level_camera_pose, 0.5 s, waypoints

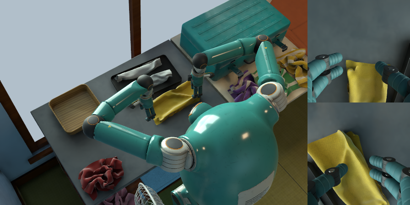R 237 1582 1043, 0 100 -2, 20 -2 -98, 33, tips 0 -26 145, 12 24 147, -12 24 147. L -5 1572 911, 1 100 -3, -53 3 85, 50, tips 0 34 145, 12 -33 146, -12 -33 147. Base. Camera 2466, 2 85 52, 100 -2 0
R559895511500600498520498402033t500500500i500500500m500500500 L499893478501600497447503585050t500500500i500500500m500500500 B500500500

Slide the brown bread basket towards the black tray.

R541894499499600498462498407034i500501500 L466890473502600495445505583050
